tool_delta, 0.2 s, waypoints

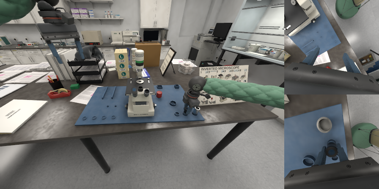R 307 478 457, 0 100 -1, 6 -1 -100, 33. L -306 119 423, 0 100 0, -67 0 -74, 76. Base. Head -1 36. Camera 1421, 0 60 80, 100 0 0

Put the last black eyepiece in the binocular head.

R497501483501500500491 L500500500 B500500500
